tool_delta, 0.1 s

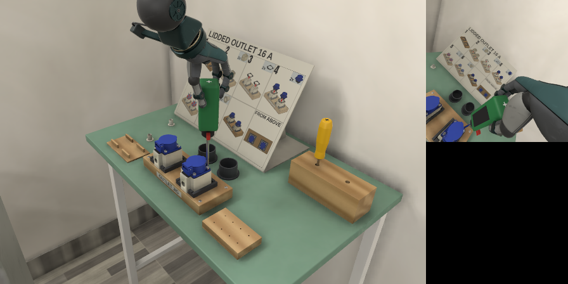R -8 338 708, 0 100 7, 71 -5 70, 38, tips 3 21 123, 25 72 126, 7 76 126. Base. Camera 608, 0 54 84, 100 -1 0

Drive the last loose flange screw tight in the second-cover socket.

R500500498500500500485t512538488i496476492m500483495 B500500500
